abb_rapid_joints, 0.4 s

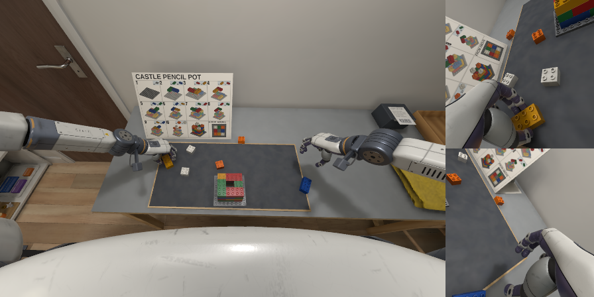R joints 77 86 -109 120 60 -27 18, 426 -337 142, 0 0 -100, 87 49 0, 55, tips 14 12 125, 24 81 126, 6 82 125, -10 40 66, -22 39 59. L joints 88 48 -141 94 -18 7 92, 484 236 31, 0 0 -100, -49 87 0, 29, tips 15 -23 125, 24 -67 126, 7 -67 126, -10 -40 66, -21 -39 59. Torso joints 762. Base. Head -1 58. Camera 119 -2 699, 53 -1 -85, -2 -100 0
T_ROB_R: MoveAbsJ [77.3,86.0,-109.3,120.2,59.7,-27.4,18.1], vmax, fine, tool0;
T_ROB_R: g_MoveTo 54.6;
T_ROB_R: Set_thumb [14.4,11.8,124.8];
T_ROB_R: Set_index [23.6,81.3,125.6];
T_ROB_R: Set_middle [6.4,81.5,125.4];
T_ROB_R: Set_ring [-9.7,39.8,65.6];
T_ROB_R: Set_little [-21.7,39.1,59.4];
T_ROB_L: MoveAbsJ [88.3,48.2,-141.2,93.9,-18.2,7.1,92.4], vmax, fine, tool0;
T_ROB_L: g_MoveTo 28.7;
T_ROB_L: Set_thumb [15.5,-23.2,125.1];
T_ROB_L: Set_index [24.0,-66.6,126.5];
T_ROB_L: Set_middle [6.6,-67.4,125.7];
T_ROB_L: Set_ring [-10.0,-40.4,65.6];
T_ROB_L: Set_little [-21.4,-38.8,59.3];
Set_torso [762.2];
Set_base [0.0,0.0,0.0];
Set_head [-1.2,57.9];

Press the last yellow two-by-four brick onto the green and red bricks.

T_ROB_R: MoveAbsJ [77.3,86.0,-109.3,120.2,59.8,-27.3,18.0], vmax, fine, tool0;
T_ROB_R: g_MoveTo 54.8;
T_ROB_R: Set_thumb [14.5,11.4,124.8];
T_ROB_R: Set_index [23.7,81.7,125.6];
T_ROB_R: Set_middle [5.7,81.4,125.5];
T_ROB_R: Set_little [-21.6,39.1,59.5];
T_ROB_L: MoveAbsJ [92.4,48.1,-144.1,96.4,-17.7,6.6,93.7], vmax, fine, tool0;
T_ROB_L: g_MoveTo 11.5;
T_ROB_L: Set_thumb [16.9,-48.3,117.6];
T_ROB_L: Set_index [22.7,-53.8,122.5];
T_ROB_L: Set_middle [5.6,-58.1,121.8];
T_ROB_L: Set_ring [-10.0,-40.4,62.6];
T_ROB_L: Set_little [-20.4,-38.8,56.2];
Set_base [0.0,0.1,0.0];
